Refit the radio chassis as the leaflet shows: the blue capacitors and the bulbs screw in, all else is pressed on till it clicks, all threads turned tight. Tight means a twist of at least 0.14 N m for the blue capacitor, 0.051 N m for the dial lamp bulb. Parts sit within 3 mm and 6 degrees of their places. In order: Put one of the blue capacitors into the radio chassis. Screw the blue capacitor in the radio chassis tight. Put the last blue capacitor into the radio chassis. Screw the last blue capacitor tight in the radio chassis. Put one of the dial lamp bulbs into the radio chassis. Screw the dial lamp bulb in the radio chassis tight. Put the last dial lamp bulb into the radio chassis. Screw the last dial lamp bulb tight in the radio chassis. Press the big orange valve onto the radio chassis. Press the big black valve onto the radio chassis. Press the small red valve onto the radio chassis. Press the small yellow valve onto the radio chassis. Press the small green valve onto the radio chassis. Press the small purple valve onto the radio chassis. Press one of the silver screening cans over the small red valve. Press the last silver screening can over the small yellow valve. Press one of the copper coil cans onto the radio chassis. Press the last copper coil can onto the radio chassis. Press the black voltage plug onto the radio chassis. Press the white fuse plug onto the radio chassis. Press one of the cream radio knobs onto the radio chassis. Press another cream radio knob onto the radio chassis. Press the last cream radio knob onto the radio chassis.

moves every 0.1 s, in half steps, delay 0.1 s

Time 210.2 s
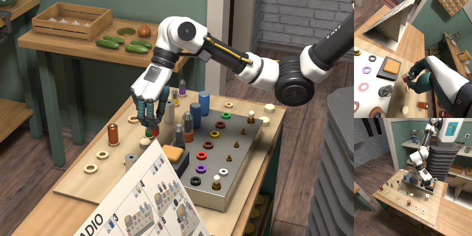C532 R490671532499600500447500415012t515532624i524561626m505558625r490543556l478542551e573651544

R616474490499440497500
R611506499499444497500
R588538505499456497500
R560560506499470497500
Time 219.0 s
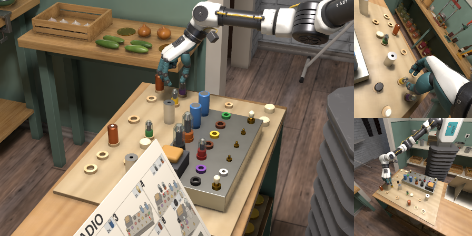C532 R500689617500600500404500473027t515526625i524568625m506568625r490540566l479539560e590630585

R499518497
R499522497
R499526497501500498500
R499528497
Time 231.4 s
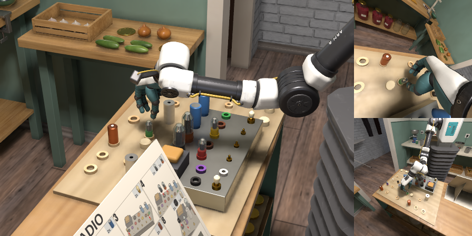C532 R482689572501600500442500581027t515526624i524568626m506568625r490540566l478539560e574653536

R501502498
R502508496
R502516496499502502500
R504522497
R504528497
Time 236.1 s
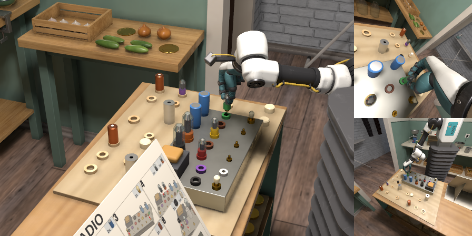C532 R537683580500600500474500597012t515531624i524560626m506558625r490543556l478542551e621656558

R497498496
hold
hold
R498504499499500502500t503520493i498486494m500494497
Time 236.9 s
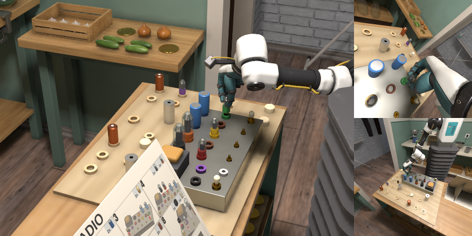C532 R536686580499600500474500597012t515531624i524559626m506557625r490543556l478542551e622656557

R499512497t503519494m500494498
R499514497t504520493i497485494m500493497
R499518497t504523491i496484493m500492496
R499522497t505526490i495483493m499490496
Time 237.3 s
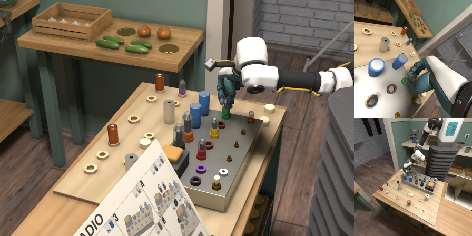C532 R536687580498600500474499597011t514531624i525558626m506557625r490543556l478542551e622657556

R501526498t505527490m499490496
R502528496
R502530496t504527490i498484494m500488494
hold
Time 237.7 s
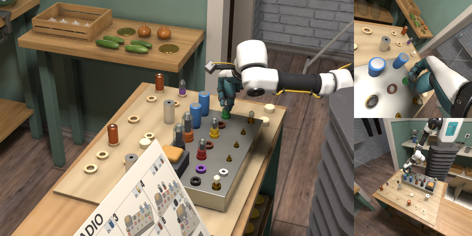C532 R536688580498600501474499596011t514532624i523559626m505557625r490543556l478542551e622657556

hold
hold
R497512496
R497506496
R497500496
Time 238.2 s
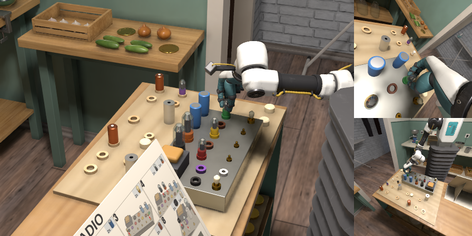C532 R536689580498600501474499597011t514532624i526558626m506557625r490543556l478542551e622657556

R497494496
R497492496
R497490496
hold
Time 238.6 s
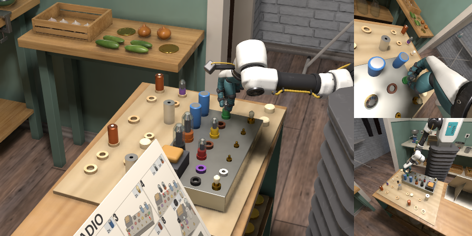C532 R536689580499600500474500597011t514532624i526558626m506557625r490543556l478542551e622657556

hold
hold
R499494497t503520493i496488495m499491495
Rt501507498i498496498m500497498
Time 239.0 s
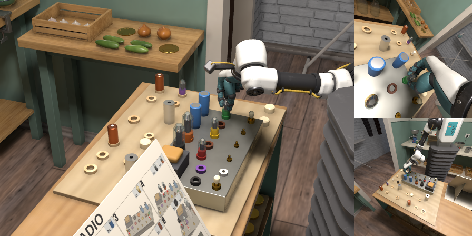C532 R536688580499600500474500597011t514532624i525559626m506557625r490543556l478542551e622657556

R499494497t500499500i500501500m500501500
Rt500497500i501503500m501503500
Rt500495500i501504500m500505500
Rt501492500i500510499m500510500r500500503l500499504
Rt501495500i498507499r500499504l500499503
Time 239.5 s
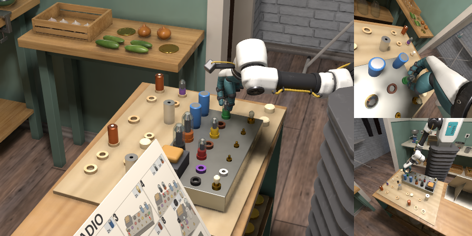C532 R536688580499600500474500597019t514528624i526563626m506562625r490543556l478542551e622657556

Rt501499500i498504500m500505500r500498507l501498506
R499498497i498500500l500500503
R499490497i499499500m500499500r500500503l500500503
R499478497r500500502l500500502
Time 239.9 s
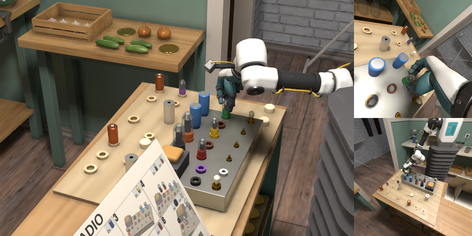C532 R536688580499600500474500597028t515525624i524569625m506568625r490541563l478540556e622657556

R498460499500498500500r500500502
R495450504500496500500
R482452531500484500500l500500501
R465464559500472500500r500499501
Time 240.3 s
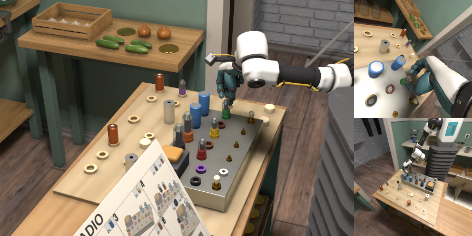C532 R536681581499600500472500596027t515525624i524568625m506568625r490541565l478540558e621652564

R452482584500460500500
R445498593500456500500l501499501
R440510599500452500500
R440516599500450500500
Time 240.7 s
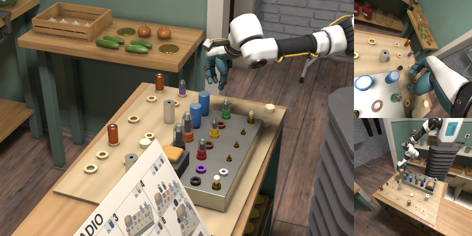C532 R527678597499600500448500585027t515525624i524568625m506568625r490540566l479539559e620628590

R439520601500448500500
R439522601502450501500
R443524597501454503500
R450524589501458503500
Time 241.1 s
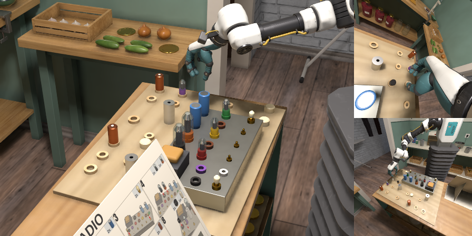C532 R516682614501600499425501566027t515525624i524568625m506568625r490540566l479539560e615623593

R458522573501464503500
R466522557502472501500
R477520536502480501500
R486516518502488501500
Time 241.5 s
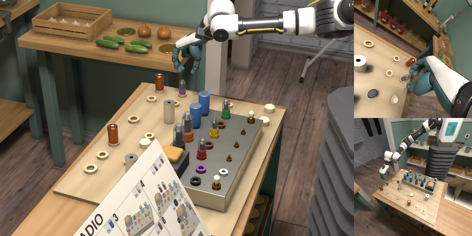C532 R507687631501600499411501545027t515525624i524568625m506568625r490540566l479539560e602630588

R495508506
hold
R501498498
hold
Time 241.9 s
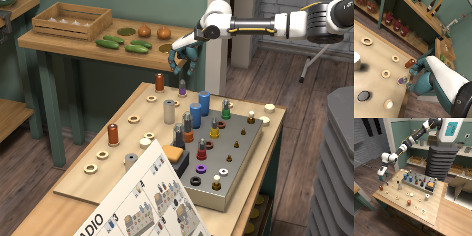C532 R506689633500600499409501541027t515525624i524568625m506568625r490540566l479539560e599631587

hold
hold
R502496496
hold
R504494497
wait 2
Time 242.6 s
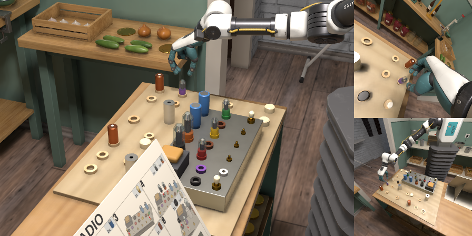C532 R506689633500600500409500541027t515525624i524568625m506568625r490540566l479539560e600631587

hold
R502504496
R500510496
R498518495
R496522495502500501500
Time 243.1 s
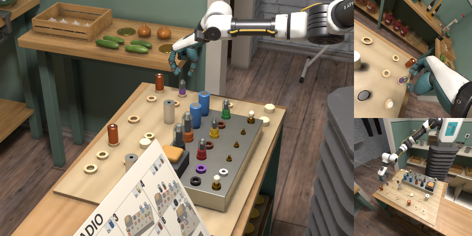C532 R506690633500600499409500541027t515525624i524568625m506568625r490540566l479539560e600631586

R496526494
R500528496
R502526496
R501522498t500504500i500495500m500495500
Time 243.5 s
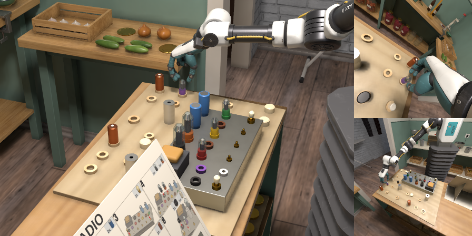C532 R505696632500600500409500541027t515525624i524568625m506568625r490540566l479539560e597634583

R501516498
R502510496t500504500i500495500m500495500
Rt500504500i500495500m500495500
R502498496i500495500m500495500
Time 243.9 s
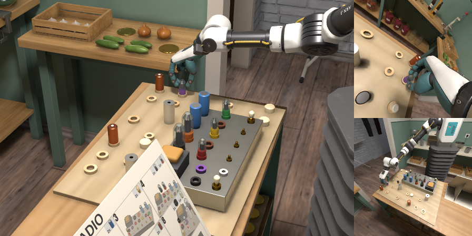C532 R505700632500600500409500541019t515529624i524563625m506563625r490540566l479539560e595636581

Rt500503500i500499500m500495500
Rt501500500i500499500m500499500
Rt501507498i499496498m500497498r500500499l500500499
Rt501512497i499493498m500495497r500500497l500500497
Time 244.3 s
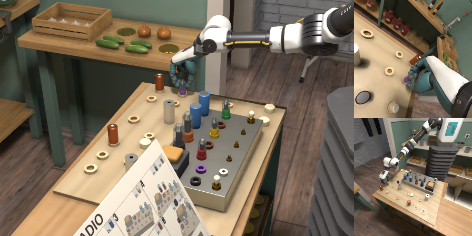C532 R505700632500600500409500541015t515530625i524562626m506559626r490540566l479539560e595636581

Rt501513496l501500497
R501492498r500500497
R501484498i499493498m500495498r500500497l501501497
R501470494500498500500t501511497
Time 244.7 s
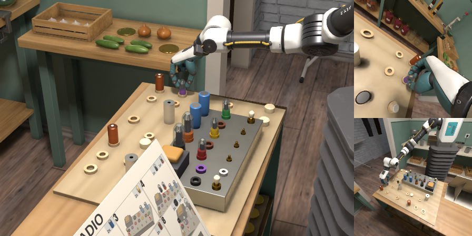C532 R505700632500600500409500541013t515532624i524561626m506559625r490540563l479539557e596636581

R502456488500496500500r500500497l500500498
R504446471500490500500r500500497l500500498
R505444451500484500500
R508442428500476500500
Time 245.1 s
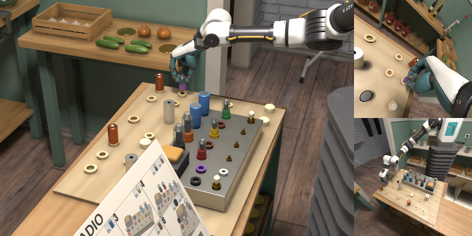C532 R506694630500600500408500539013t515532624i524560625m506559625r490540560l479539554e600633585

R509442408500468500500t501513496m499494497r500501498l500501498
R511440391500462500500t501515495i498492497m499493497
R512440376498458499500t502516495i498491497
R513442365498454499500m500493497r499501499l500501499
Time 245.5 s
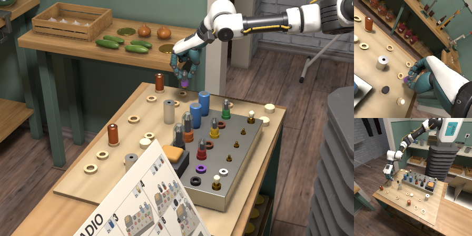C532 R507683614499600501402499520012t515532624i524560625m506558625r491540557l479541552e610625592

R512444360498452499500
R512448360498452499500r499502499
R512448360498450499500
R512452360498450499500
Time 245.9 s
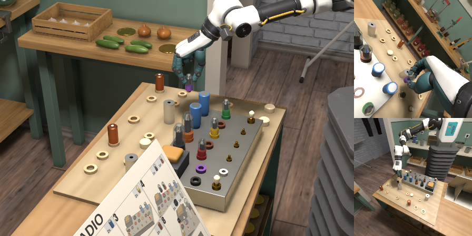C532 R510671585500600501401500485012t515532624i524560625m506558625r490542556l478542551e613610599

R512452360498450499500
R510458359497450501500
R511466357497450501500
R509478356498450499500
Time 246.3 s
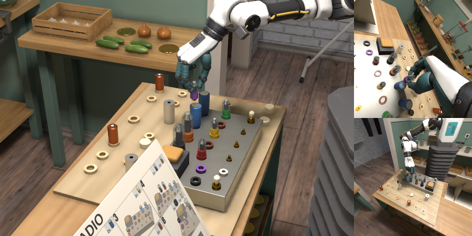C532 R513663558499600500412500453012t515532624i524560625m506558625r490542556l478542551e609629589

R510490363500454500500
R507506373500456500500
R508528385501460498500
R507548398501466498500
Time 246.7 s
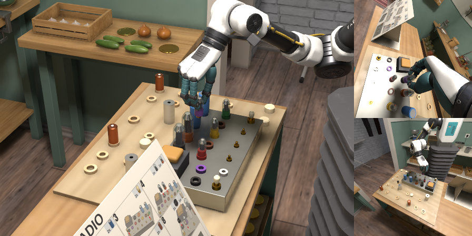C532 R515663532499600500430499429012t515532624i524560625m506558625r490542556l478542551e598655558

R508564423501474498500
R506570449500482500500
R504564475
R502552488500496500500
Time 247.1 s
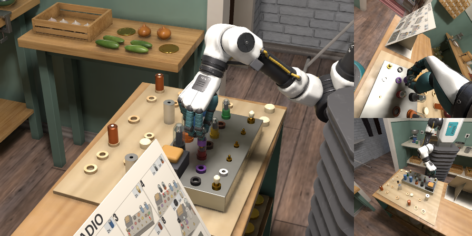C532 R516674519500600500442500419012t515532624i524560625m506558625r490542556l478542551e598661539

R503536495
R500522496
R500510496
hold
